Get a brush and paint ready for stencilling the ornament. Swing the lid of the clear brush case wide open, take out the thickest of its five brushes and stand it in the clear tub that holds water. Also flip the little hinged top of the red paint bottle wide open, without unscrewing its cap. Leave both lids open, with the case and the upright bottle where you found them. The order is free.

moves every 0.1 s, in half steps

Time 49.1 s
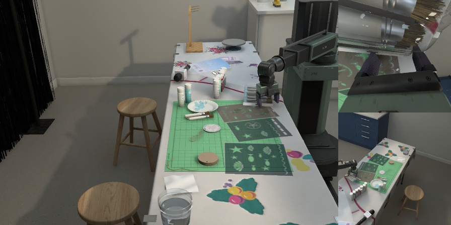C526 R616698681512599506598487518080e627650695

R502498500502498488500
R502498500504496486500
R502496502504496484500
R502496502504496486500
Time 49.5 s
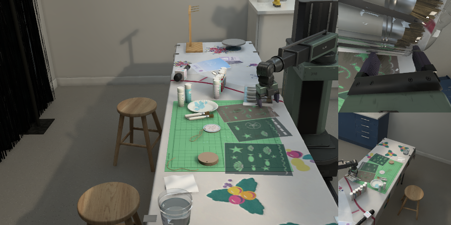C526 R616697681517598510597482518080e625650693

R502496502504494486500
R502494502502494484500
R500494502502496484500
R500494502502496486500
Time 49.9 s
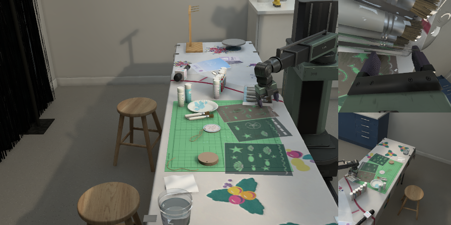C526 R616697681523597513595475520077e623650692

R502494500502496488497
R502494500502496490500
R502494500502496490500
hold
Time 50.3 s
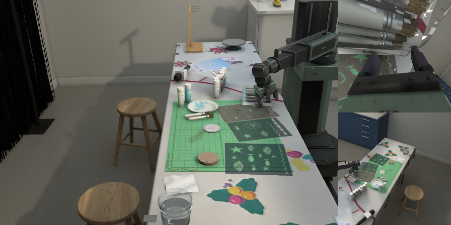C526 R616695681530594516592467522075e620650691

hold
hold
hold
R500498500498498498510
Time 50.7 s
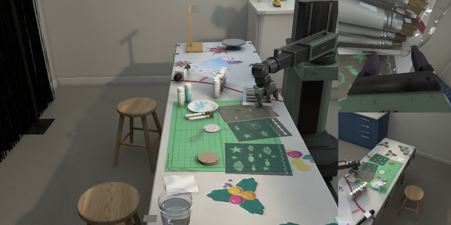C526 R616695681531594516591466523075e620650690

hold
hold
hold
hold
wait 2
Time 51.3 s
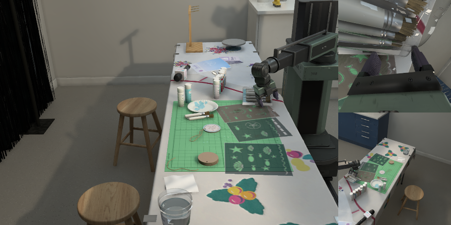C526 R616695681531594515591466524075e619649691

hold
hold
hold
R502502500502500504500
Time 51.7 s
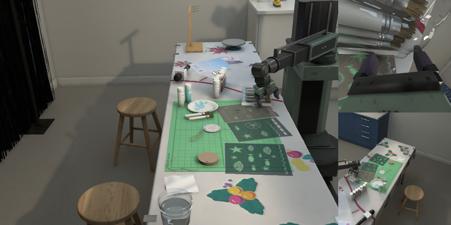C526 R616695681531594515591466524085e619649691

R502508500502500516500
R504512500502498524500
R504510502498498526500
R502508502492498524500
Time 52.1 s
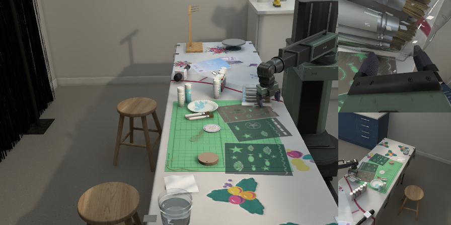C526 R617697682515598516595481524085e627650691

R502506502490498520500
R502504500490498514500
R500504500492498510500
R500502500492500508500
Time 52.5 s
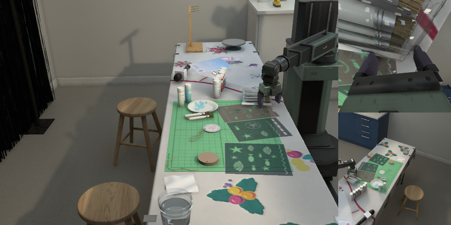C526 R617698682502600509596495527085e633650695

R500502500490500508500
R500502500488500508500
R500500500486500512500
R500500500488498512500
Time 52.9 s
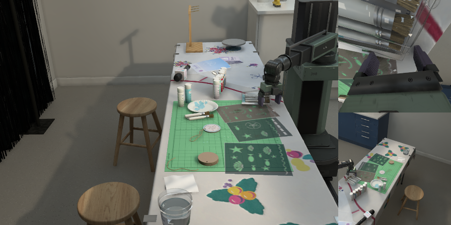C526 R617698682494600501596506527085e637649699

R500500500494498508500
R498500500498500502500
hold
hold
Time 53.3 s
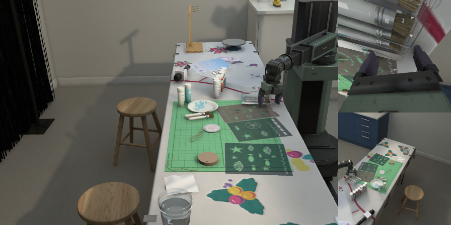C526 R617698682491600498596510527085e639650700

R502498500
R500490500e502490500
R500484500e500484500
R500486500e500486500
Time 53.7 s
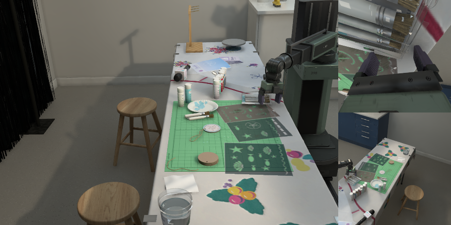C526 R617696682491600498596509527085e639648700

hold
hold
hold
R500500498500502502500
R496498490498512512500
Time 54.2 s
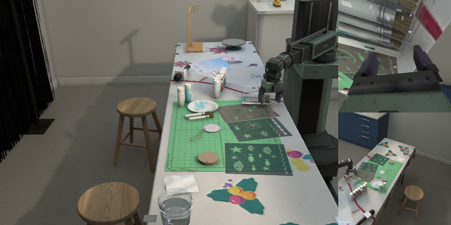C526 R617695682490600498596510526085e639647700

R492494480496522522500
R494494478494520522500
R498496486496512514500
R500498494
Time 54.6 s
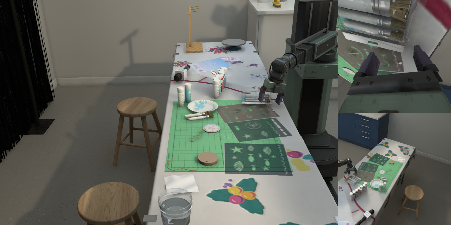C526 R616694678476597497596524513085e644647698

hold
hold
R500494494498508512509
R502488492498518522500
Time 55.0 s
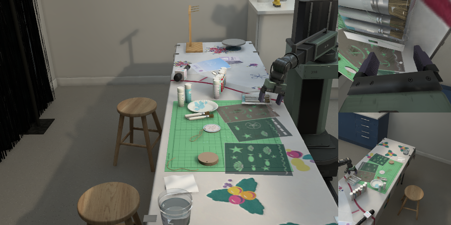C526 R616694677472596497595528510085e645647697

R508484506500522526500
R510482526500524526500
R512484550500524522500
R510490566500520514500
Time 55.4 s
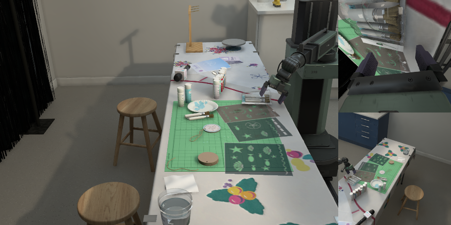C526 R618690682455589503589545493094e655647700

R500500572500516500500
R490508568500512490500
R482508552500506490500
R478502536
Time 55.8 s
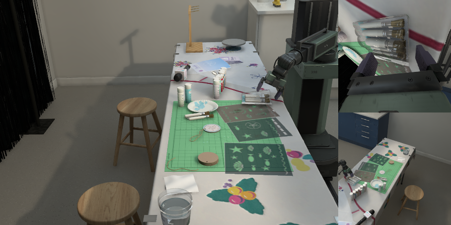C526 R616691696458590507589543485094e653647711

R484488518504500516500
R494472506506500534500
R500464500506500540500
R498462500506500538500
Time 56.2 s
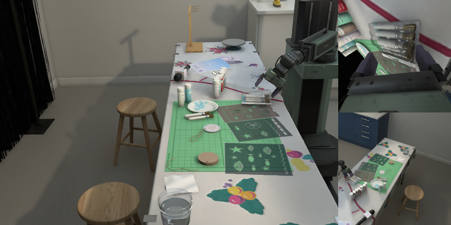C526 R614686699442581510580559487094e659647713

R492460500506500536500
R484460502506500534500
R478454502506500536500
R476448504506500538500
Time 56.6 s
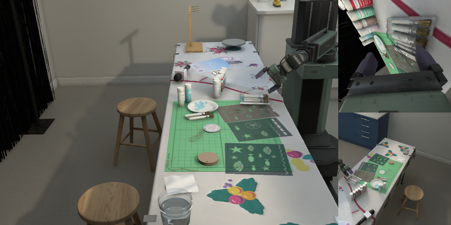C526 R611677700423562513561579490094e664647713

R472444504508500540500
R464440504508500540500
R452444508506500536500
R438450510504500532500
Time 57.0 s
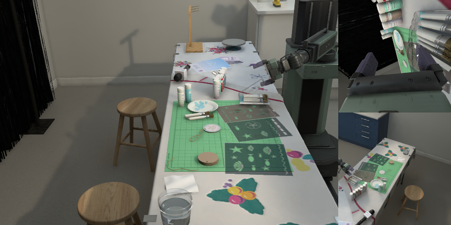C526 R603665701409538515537593494094e663647713

R426460512504500526500
R418470512504498518500
R412484514
R412498514500500502500
